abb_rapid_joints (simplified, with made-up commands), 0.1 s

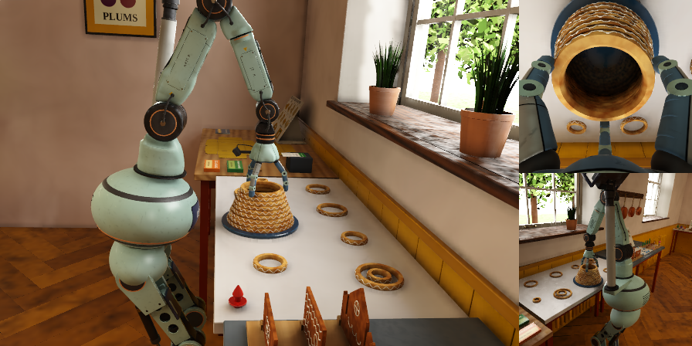R joints 2 9 141 1 23 -62, 289 -12 929, 0 0 -100, 51 86 0, 138, tips 0 -80 147, 66 36 147, -66 36 147. Torso joints 289. Base. Camera 134 -1335 1359, 10 96 -28, 99 -9 5
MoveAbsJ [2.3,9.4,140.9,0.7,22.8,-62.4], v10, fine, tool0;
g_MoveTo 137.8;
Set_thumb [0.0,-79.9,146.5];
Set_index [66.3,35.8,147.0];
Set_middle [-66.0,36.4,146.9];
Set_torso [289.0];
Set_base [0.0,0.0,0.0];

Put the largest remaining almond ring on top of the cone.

MoveAbsJ [2.2,9.5,140.9,0.5,22.6,-62.2], v10, fine, tool0;
g_MoveTo 142.1;
Set_thumb [0.0,-84.3,145.7];
Set_index [69.7,37.8,146.8];
Set_middle [-69.4,38.6,146.8];
Set_base [-0.1,-0.2,0.0];
